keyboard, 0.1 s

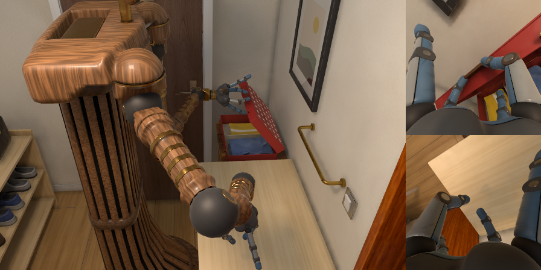R 130 1103 860, 0 100 0, 92 0 39, 30, tips 0 -25 179, 144 0 159, 0 25 178, -145 0 159. L 245 998 1783, 100 7 5, 5 0 -100, 53, tips 0 37 178, 124 0 174, -1 -36 177, -116 0 177. Base. Camera 1341, 0 58 81, 100 1 0

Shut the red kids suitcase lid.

L> a2 f2 x15
